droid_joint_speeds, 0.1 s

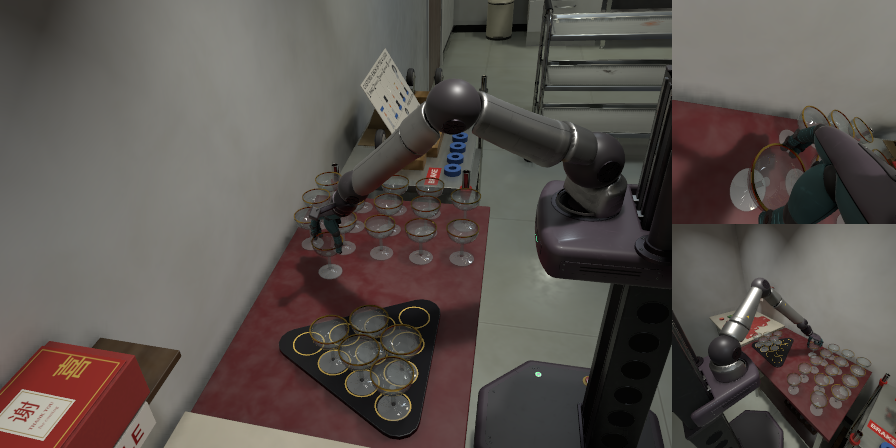R joints -27 61 -33 86 4 12 47, 667 -13 103, 0 0 -100, 82 -58 0, 76, tips 16 3 125, 24 94 126, 6 93 126, -10 40 61, -21 39 55. Torso joints 710. Base. Camera 242 1113 960, 28 -78 -56, -96 -27 -9

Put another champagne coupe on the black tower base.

[0.01, -0.44, 0.28, 0.33, -0.19, -0.20, -0.37, 0.36, 0.000, 0.000, 0.000, 0.000, 0.000, 0.000, 0.000, 0.000, 0.000, 0.000, 0.000, 0.000, 0.000, 0.000, 0.000, 0.000, 0.000, 0.000, 0.00]
